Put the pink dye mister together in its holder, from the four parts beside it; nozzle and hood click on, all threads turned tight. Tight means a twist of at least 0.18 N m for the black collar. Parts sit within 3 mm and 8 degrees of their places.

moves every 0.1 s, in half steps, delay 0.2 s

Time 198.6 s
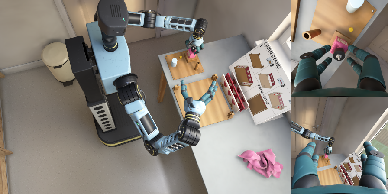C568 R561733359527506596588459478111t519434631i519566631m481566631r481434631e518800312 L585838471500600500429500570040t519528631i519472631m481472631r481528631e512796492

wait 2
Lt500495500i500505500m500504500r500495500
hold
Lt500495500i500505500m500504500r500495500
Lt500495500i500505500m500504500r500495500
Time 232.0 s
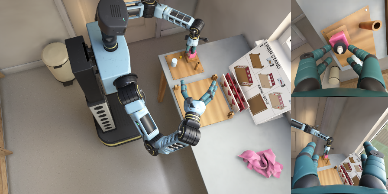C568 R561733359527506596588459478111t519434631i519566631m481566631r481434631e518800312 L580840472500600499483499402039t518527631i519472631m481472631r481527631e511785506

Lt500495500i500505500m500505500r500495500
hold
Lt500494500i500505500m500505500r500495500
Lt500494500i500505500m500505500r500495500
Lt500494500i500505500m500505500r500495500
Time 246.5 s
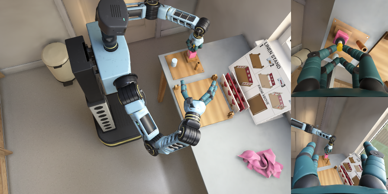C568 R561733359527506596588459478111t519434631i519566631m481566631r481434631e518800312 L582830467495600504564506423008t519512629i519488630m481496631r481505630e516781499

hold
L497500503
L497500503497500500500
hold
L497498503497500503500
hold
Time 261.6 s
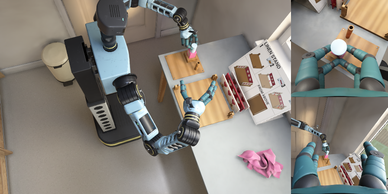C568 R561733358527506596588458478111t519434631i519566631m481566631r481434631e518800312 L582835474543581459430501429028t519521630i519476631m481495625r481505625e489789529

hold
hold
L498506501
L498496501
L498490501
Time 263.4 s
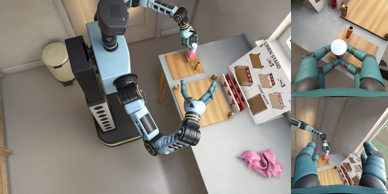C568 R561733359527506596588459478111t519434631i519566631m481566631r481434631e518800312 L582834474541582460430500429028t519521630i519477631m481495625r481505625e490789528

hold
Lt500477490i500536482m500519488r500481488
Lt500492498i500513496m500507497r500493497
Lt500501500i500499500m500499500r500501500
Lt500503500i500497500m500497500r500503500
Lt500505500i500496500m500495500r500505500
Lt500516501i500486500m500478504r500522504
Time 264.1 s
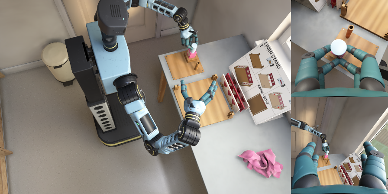C568 R561733359527506596588459478111t519434631i519566631m481566631r481434631e518800312 L582835474542582460430500429031t519522630i519475631m481494626r481506626e490789529

Lt500516501i500488500m500476505r500524505
Lt500509501i500493500m500478504r500522504
Lt500501500i500499500m500487502r500513502
Lt500498500r500507501
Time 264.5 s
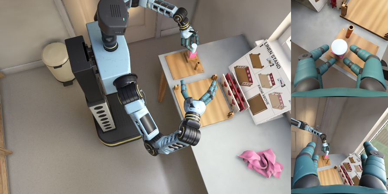C568 R561733359527507596588459478111t519434631i519566631m481566631r481434631e518800312 L582835474542582460430500429054t519535631i519465631m481478629r481522629e490789529

Lm500496500r500504500
hold
hold
L497476503
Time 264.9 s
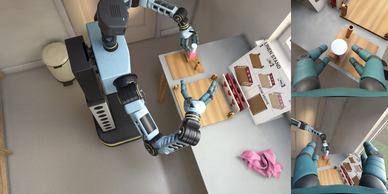C568 R561733359527507596588459478111t519434631i519566631m481566631r481434631e518800312 L582835474542582460430500429057t519536631i519463631m481465631r481535631e490789529

L494452505
L488420510
L481398518
L472384526
L463380533
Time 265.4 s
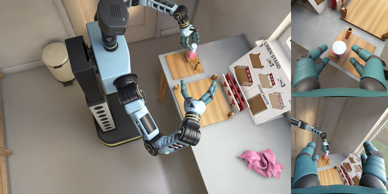C568 R561733359527506596588459478111t519434631i519566631m481566631r481434631e518800312 L582829474542581460430500428057t519536631i519463631m481464631r481536631e489787530

L456380538
L453382544
L458398540
L467420532
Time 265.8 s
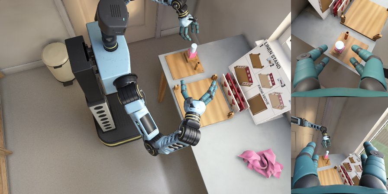C568 R561733359527506596588459478111t519434631i519566631m481566631r481434631e518800312 L578813478542581460430501428056t519536631i519464631m481464631r481536631e486780534

L477450519
L488474510
hold
hold
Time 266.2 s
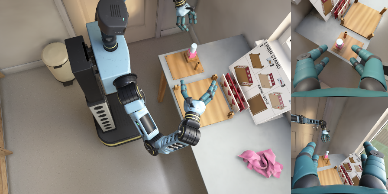C568 R561733359527506596588459478111t519434631i519566631m481566631r481434631e518800312 L571796484542581460430501428056t519536631i519464631m481464631r481536631e482774537

hold
hold
hold
hold
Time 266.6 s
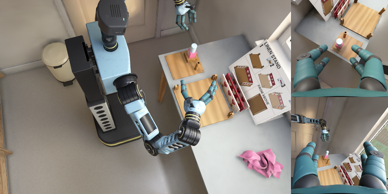C568 R561733359527507596588459478111t519434631i519566631m481566631r481434631e518800312 L571795485542582460430500429056t519536631i519464631m481464631r481536631e481774537

hold
hold
hold
hold
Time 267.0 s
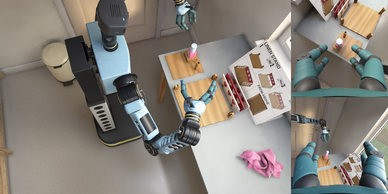C568 R561733359527507596588459478111t519434631i519566631m481566631r481434631e518800312 L571795485542582460430500429056t519536631i519464631m481464631r481536631e481774537

hold
hold
hold
hold
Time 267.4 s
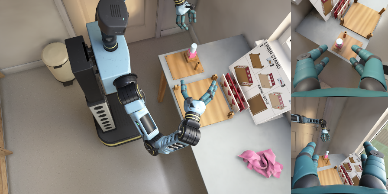C568 R561733359527507596588459478111t519434631i519566631m481566631r481434631e518800312 L571795485542582460430500429056t519536631i519464631m481464631r481536631e481774537

done
